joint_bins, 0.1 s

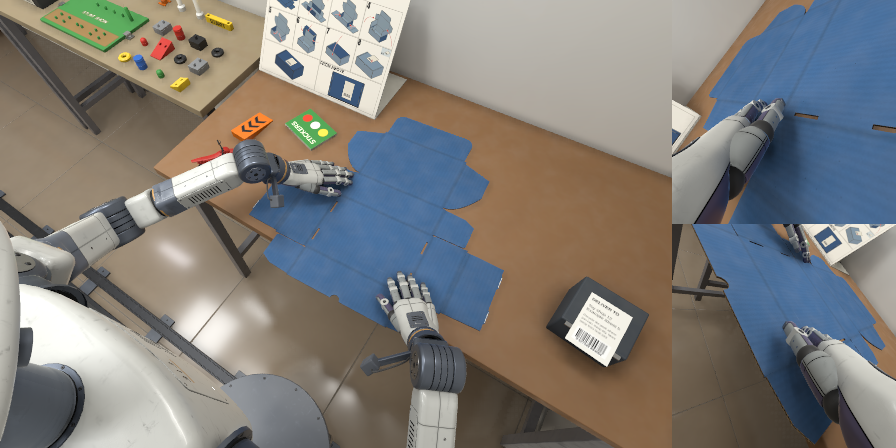R joints -6 33 -5 126 44 -72 -15, 422 -211 760, 6 3 -100, 77 63 7, 31, tips 56 104 74, 27 144 97, 3 156 99, -17 144 98, -39 121 88. L joints 34 33 -41 95 44 -61 3, 591 139 759, 5 -2 -100, -82 58 -5, 33, tips 55 -104 75, 27 -145 94, 5 -158 96, -17 -148 94, -40 -124 85. Torso joints 632. Base. Camera 177 -250 1588, 40 31 -86, 55 -83 -5

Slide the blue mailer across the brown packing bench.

125 128 127 131 128 129 127 42 128 128 128 128 128 128 128 127 129 128 128 128 128 128 128 124 133 130 134 129 128 129 46 128 128 128 128 128 128 128 129 129 128 129 130 128 128 128 128 128 128 128
